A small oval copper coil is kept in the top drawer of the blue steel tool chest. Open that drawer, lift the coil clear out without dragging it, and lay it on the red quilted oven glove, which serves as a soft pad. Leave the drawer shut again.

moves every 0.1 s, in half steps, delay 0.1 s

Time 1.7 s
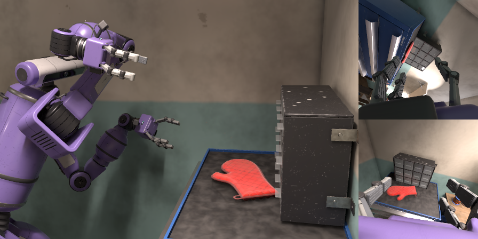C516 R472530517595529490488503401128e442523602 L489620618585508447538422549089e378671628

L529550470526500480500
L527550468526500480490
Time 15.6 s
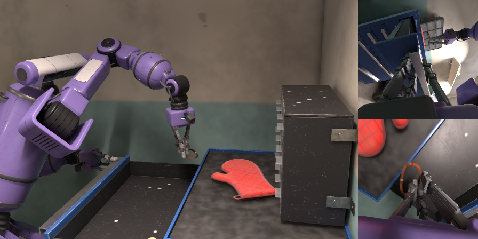C516 R501617569505600501404505473006e432529614 L422647617587499451498400500023e285656635

R581498437
R581504437
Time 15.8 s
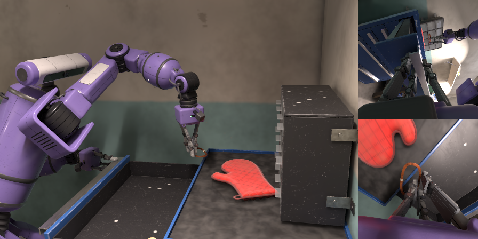C516 R512615561504600501404504473006e446535608 L422647617587499451498400500023e285656635

R581504437
R581504437
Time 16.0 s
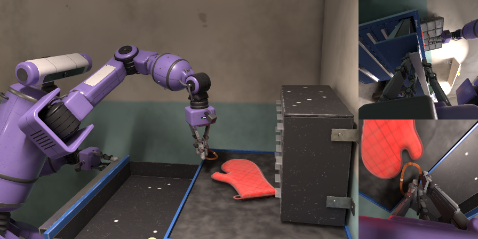C516 R521615554504600501404504473006e455537602 L422647617587499451498400500023e285656635

R581504437e569516430
R578510440
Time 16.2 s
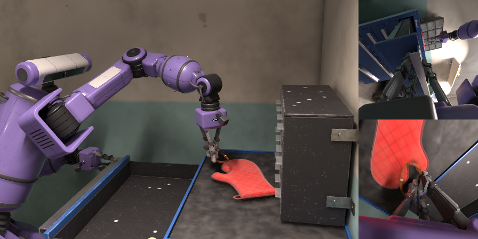C516 R530615547504600501404504473006e463539594 L422647617587499451498400500023e285656635

R570518447
R557522457
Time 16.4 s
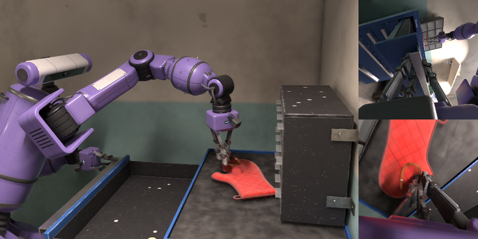C516 R539616540504600501404504473006e470543587 L422647617587499451498400500023e285656635

R538526473
R520526487
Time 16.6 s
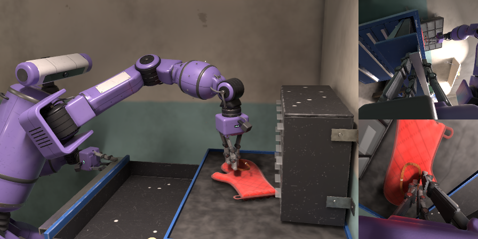C516 R544619536504600501404504473006e474546582 L422647617587499451498400500023e285656635

R507516496
R502504499
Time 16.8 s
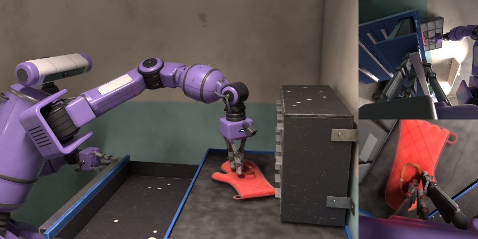C516 R546621535505600501404505473006e475547582 L422647617587499451498400500023e285656635

hold
hold
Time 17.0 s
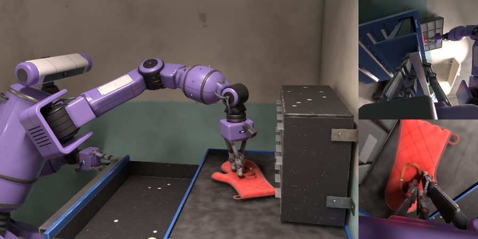C516 R546621535505600501404505473006e475547582 L422647617587499451498400500023e285656635

R500502500
R500506500
R500510500
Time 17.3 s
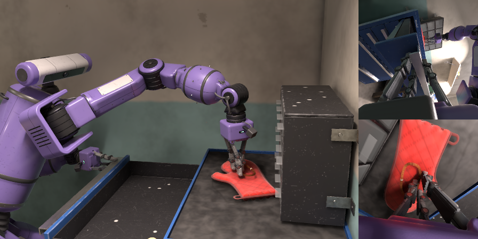C516 R546622535505600501404505473006e475547582 L422647617587499451498400500023e285656635

R500512500
R500512500
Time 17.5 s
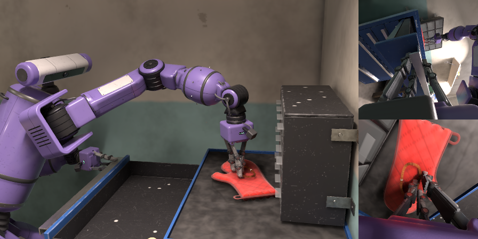C516 R546623535505600501404505473006e475548582 L422647617587499451498400500023e285656635

R502512501
R502512501e501498496
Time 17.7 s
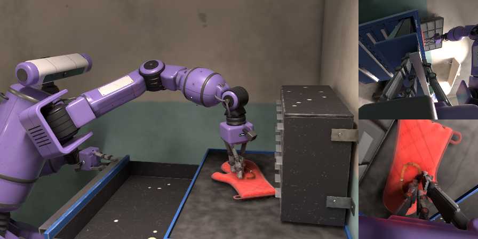C516 R546625535505600501404505473006e475549582 L422647617587499451498400500023e285656635

R500512500e501496496
R500500500e501504502
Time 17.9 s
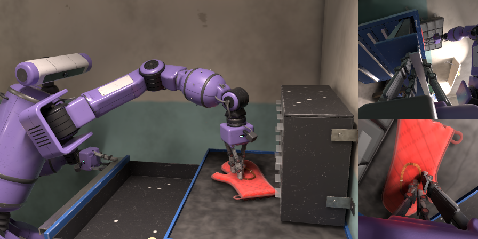C516 R546625535505600501404505473006e475548582 L422647617587499451498400500023e285656635

hold
hold
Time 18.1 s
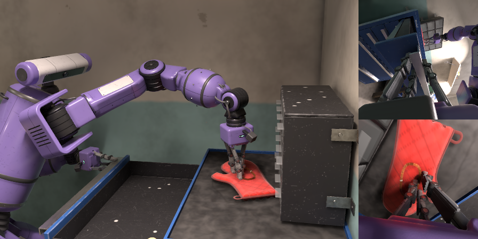C516 R546625535505600501404505473006e475549582 L422647617587499451498400500023e285656635

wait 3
R500500500500500500518
hold
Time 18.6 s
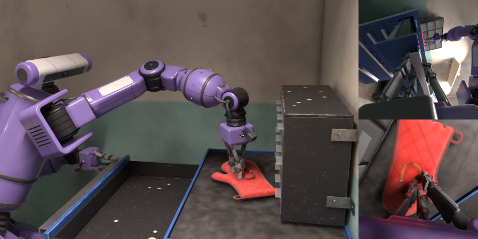C516 R546625535505600501404505473006e475549582 L422647617587499451498400500023e285656635

hold
hold
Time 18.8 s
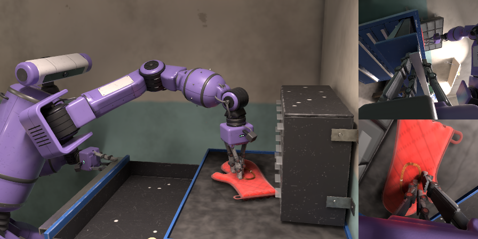C516 R546625535505600501404505473010e475549582 L422647617587499451498400500023e285656635

hold
hold
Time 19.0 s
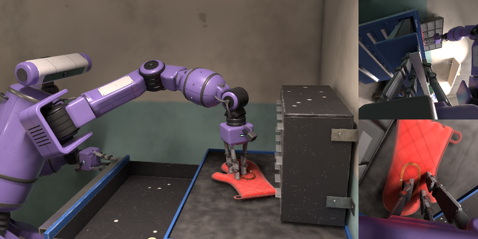C516 R546625535505600501404505473024e475548582 L422647617587499451498400500023e285656635

R500500500 L502500499
R500488500 L516500496500500500500
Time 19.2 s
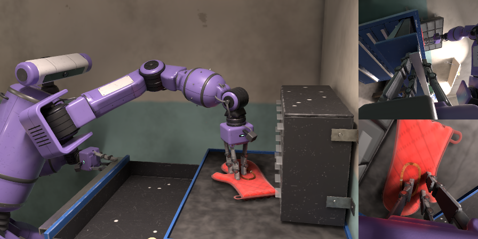C516 R546625535505600501404505473024e475549582 L422647617587499451498400500023e285656635

R500470500500500500508 L531500492
R492450500 L556500486
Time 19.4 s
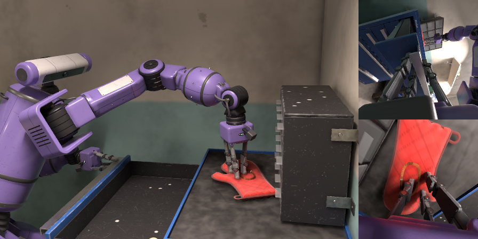C516 R546621535505600501404505473024e475547582 L425647616587499451498400500023e288658636

R477434500500500500530 L576500481
R458432503e467448516 L587500478
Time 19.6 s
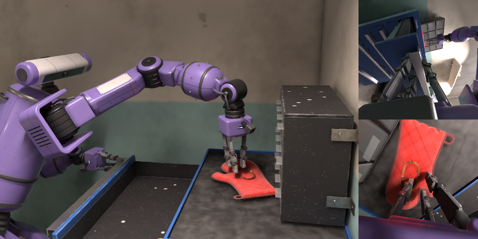C516 R543614535505600501404506473041e472543583 L433647614587499451499400500023e296664638

R441436505500500500532 L591500477
R437442504 L593500478
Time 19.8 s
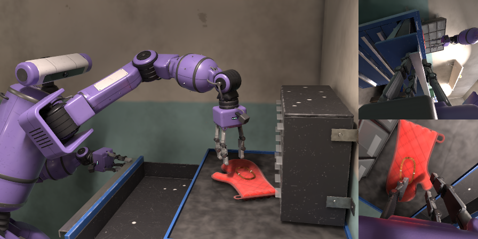C516 R536607535506600502404506473062e467537586 L443647612587499452499400500023e308669637

R443450503499500502518 L594500476e603536478
R458464503 L596500476e602530476
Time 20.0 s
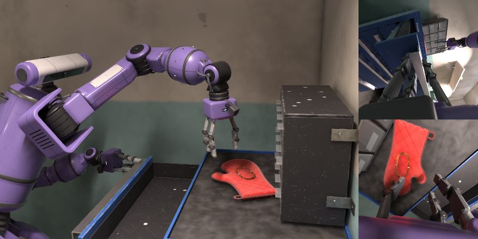C516 R530601536506600501404506474079e462532589 L453647609587499452498400500023e319674635

R473478501 L596500476
R488490499 L596500476
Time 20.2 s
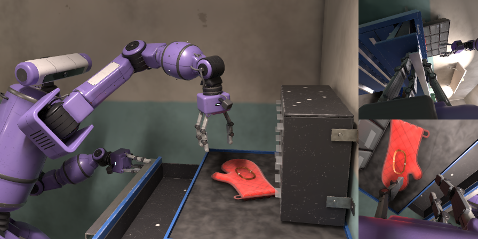C516 R526598536506600501404506474080e460530590 L464647607587499451498400500023e331676633

L594500476
L594500476
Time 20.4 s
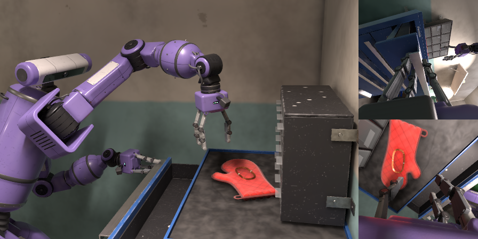C516 R526597536506600501404506473080e459530591 L475647604587499451498400500023e342677631

L594500476
L594500476
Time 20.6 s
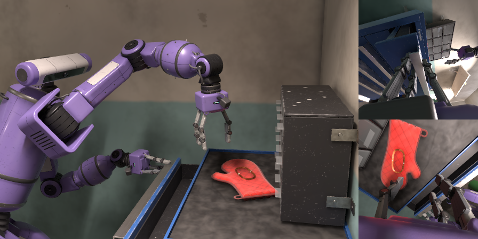C516 R526597536505600501404505473080e460530591 L485647601587499451498400500023e352677630

L591500477
L582500479
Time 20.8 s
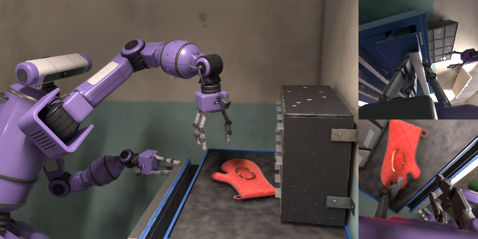C516 R526597536505600501404505473080e460530591 L496647599587499451498400500023e362675629

R500500500 L569500482
L549500486
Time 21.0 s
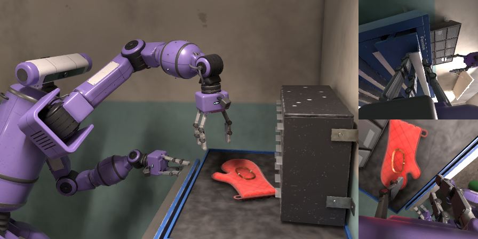C516 R526597536505600501404505473080e460530591 L504647597587498451498400500023e369674629

L534500490
L525500492
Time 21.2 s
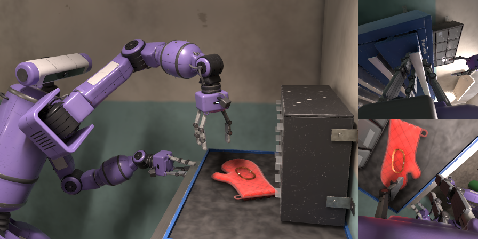C516 R526597536505600501404505473080e459530591 L508647596587498451498400500023e373673629

L521500493
L516500494
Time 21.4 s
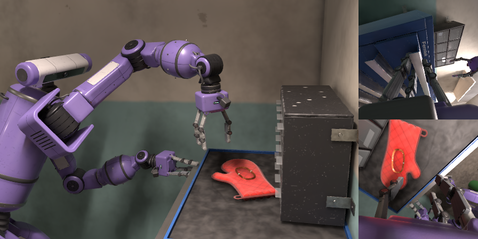C516 R526597536505600501404505473080e459530591 L510647595587498451498400500023e374672629

L512500495
L505500497
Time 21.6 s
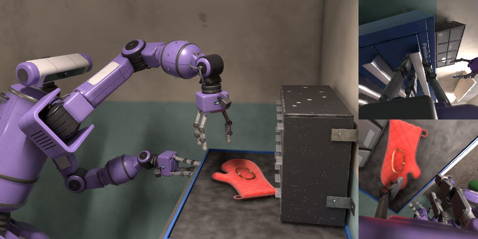C516 R526597536505600501404505473080e460530591 L512647595587498451498400500023e376671628

hold
hold
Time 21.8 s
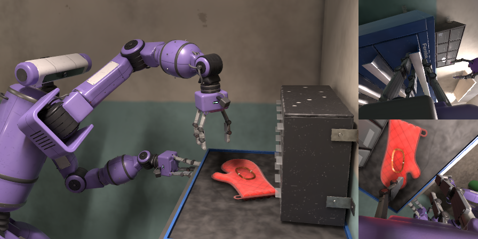C516 R526597536505600501404505473080e460530591 L512647595587498451498400500023e377671629

hold
L500500500
hold
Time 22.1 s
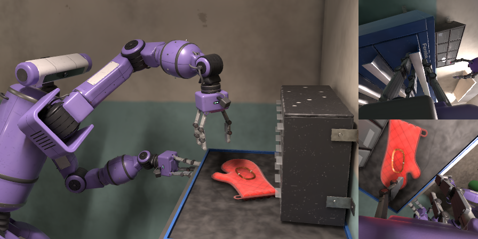C516 R526597536505600501404505473080e460530591 L512647595587498451498400500023e377671629

hold
hold
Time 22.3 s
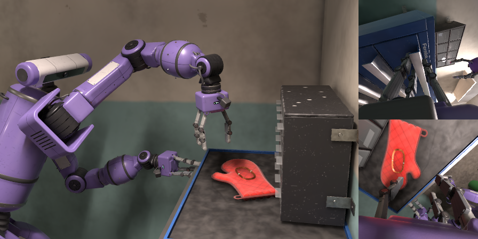C516 R526597536505600501404505473080e460530591 L512647595587498451498400500023e377671629

L500500500500500500521
hold
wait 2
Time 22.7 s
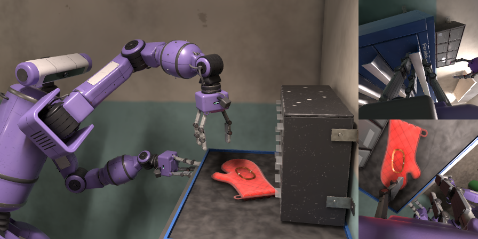C516 R526597536505600501404505473080e460530591 L512647595587498451498400500024e377671629

hold
hold
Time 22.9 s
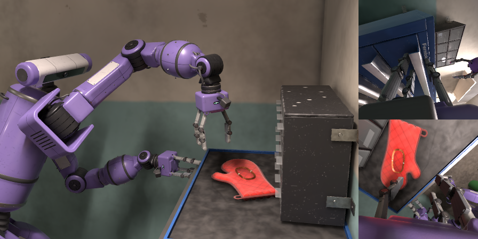C516 R526597536505600501404505473080e460530591 L512647595587498451498400500044e377671629

L500502500500500500512
L491500502
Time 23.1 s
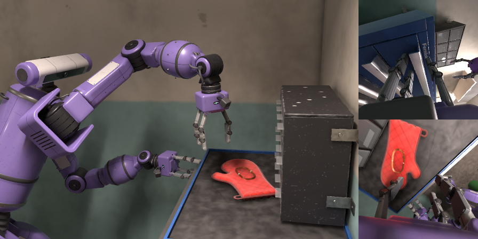C516 R526597536505600501404505473080e460530591 L512647595587498451498400500044e377671629

L480500505499500502518
L458500509
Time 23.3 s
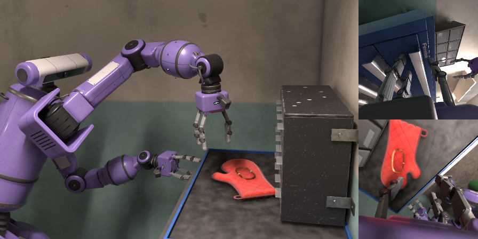C516 R526597536505600501404505473080e460530591 L510647595587498451498400500059e375672628

L438500514
L427500517
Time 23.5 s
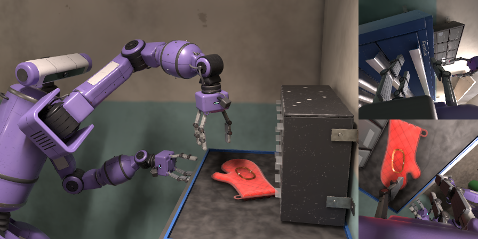C516 R526597536505600501404505473080e460530590 L505647597587499451499400500070e368674628

L427500517
L444500514501500498500
